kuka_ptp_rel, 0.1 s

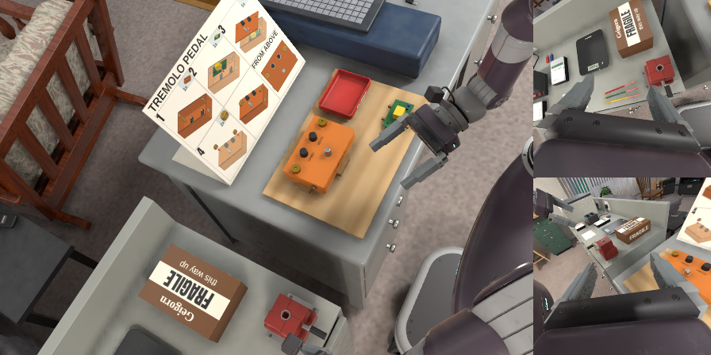R joints 12 -9 48 135 -73 -71 -170, 335 -40 970, 50 82 -29, 84 -54 -7, 94. L joints 54 -1 10 138 88 31 17, 350 394 981, 68 6 -73, -35 -85 -40, 94. Torso joints 621. Base. Camera 195 373 1827, 36 -30 -88, -86 -48 -19

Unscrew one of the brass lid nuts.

R: PTP_REL {A1 0.11, A2 0.03, A3 0.01, A4 -0.02, A5 -0.11, A6 -0.03, A7 0.00}
L: PTP_REL {A1 -0.05, A2 -0.07, A3 0.00, A4 0.05, A5 0.03, A6 -0.04, A7 0.01}
SET_base({forward 2.9, left 3.7, turn_left -0.03})
